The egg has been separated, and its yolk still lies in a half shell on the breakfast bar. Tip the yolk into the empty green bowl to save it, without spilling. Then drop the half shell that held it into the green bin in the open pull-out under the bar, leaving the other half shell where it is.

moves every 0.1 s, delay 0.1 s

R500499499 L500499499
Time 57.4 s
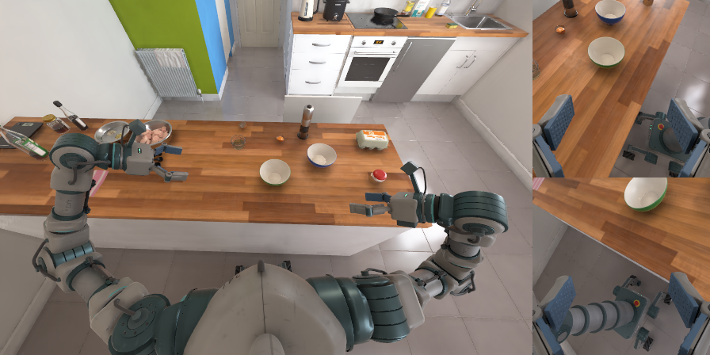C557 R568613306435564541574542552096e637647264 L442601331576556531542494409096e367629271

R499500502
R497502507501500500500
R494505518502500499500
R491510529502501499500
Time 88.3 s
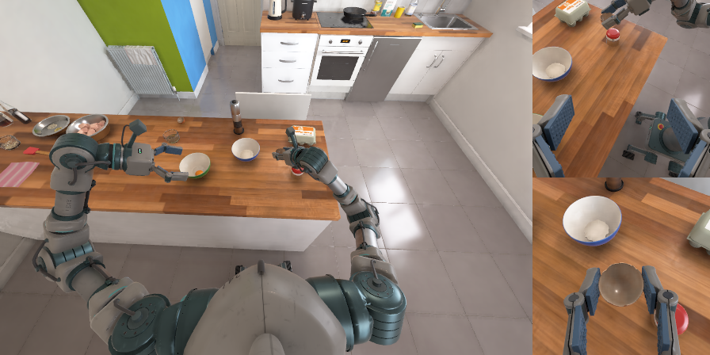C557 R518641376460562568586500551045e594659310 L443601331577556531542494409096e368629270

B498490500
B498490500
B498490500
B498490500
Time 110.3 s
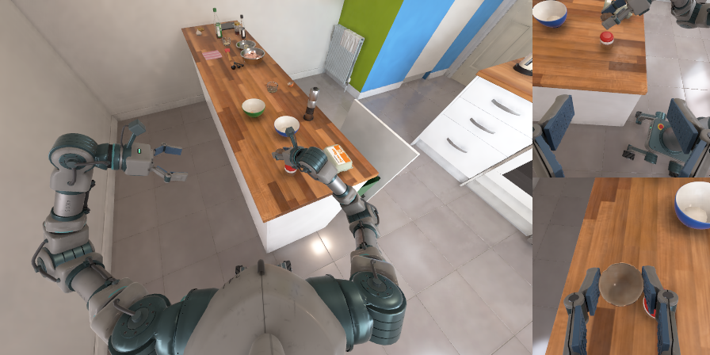C557 R518641376460562568586500551045e593659311 L442601331577556531542494409096e367629270

B500499501
B500499502
B500498503
B500497505
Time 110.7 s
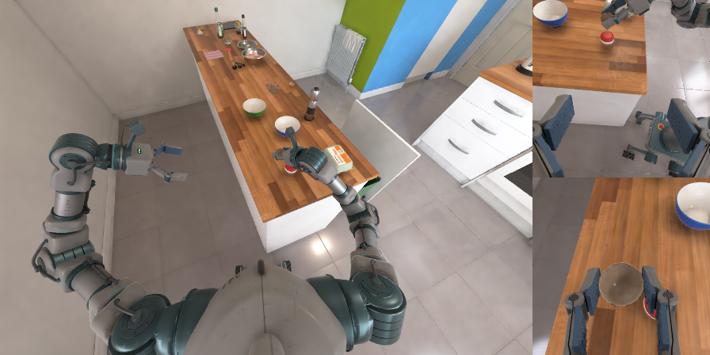C557 R518641376460562568586500551045e593659311 L442601331577556531542494409096e368629270

B500495507
B500494508
B500492510
B499492512
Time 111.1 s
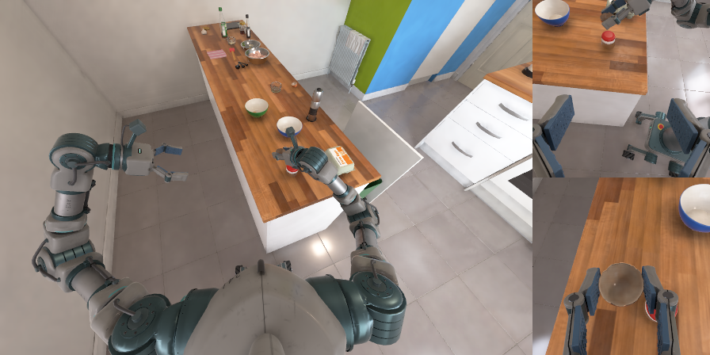C557 R518641376460562568586499551045e594659311 L442601331577556531542494409096e368629270

B499491513
B500491513
B500490514
B500490515
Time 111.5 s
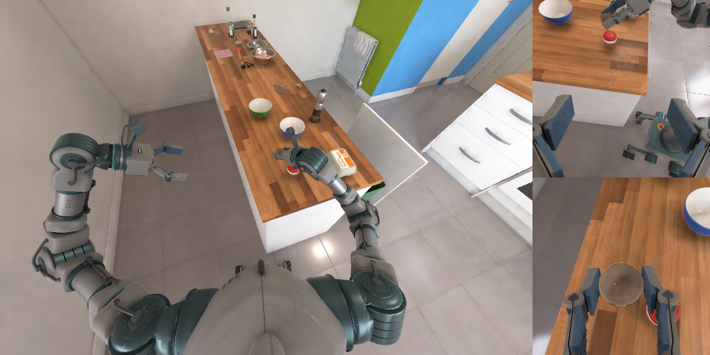C557 R518641376460562568586500551045e594659311 L442601331577556531542494409096e368629270

B500489515
B499489515
B499490514
B500491513
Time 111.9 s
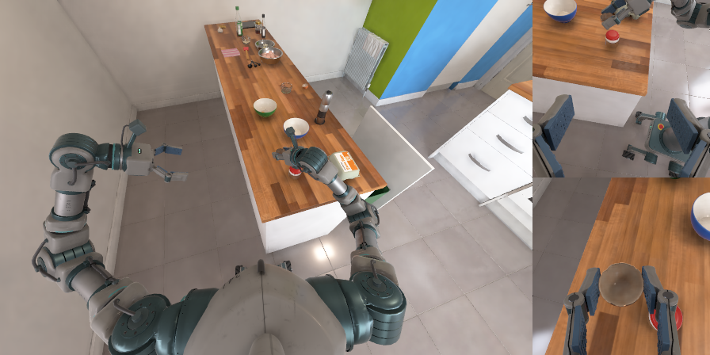C557 R518641376460562568586500551045e594659310 L442601331577556531542494409096e368629271

B500491513
B499492512
B500493510
B500494508
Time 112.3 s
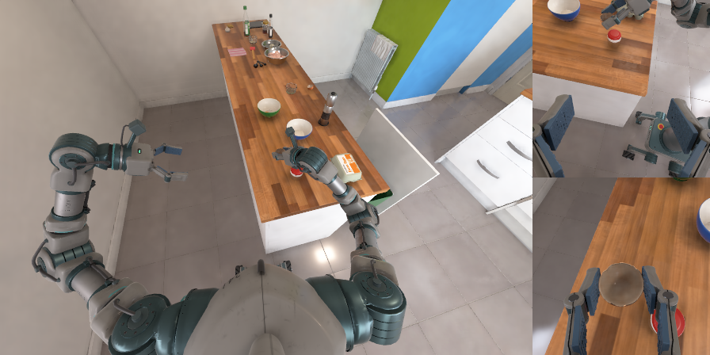C557 R518641376460562568586500551045e593659310 L442601331577556531542494409096e367629270

B500495507
B500496505
hold
B500499501
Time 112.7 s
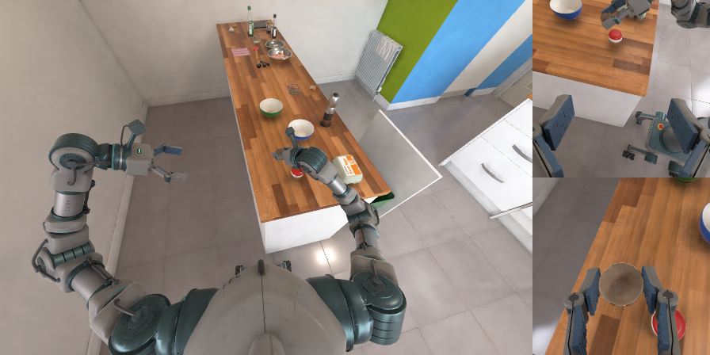C557 R518641376460562568586500551045e593659311 L442601331577556531542494409096e367629270

B499498503
B499495508
B500492512
B500489515
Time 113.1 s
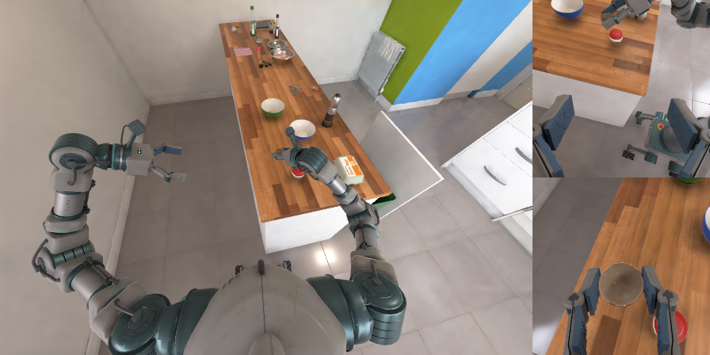C557 R518641376460562568586499551045e595659311 L442601331577556531542494409096e369629270

B499486519
B499484521
B500484522
B500485522
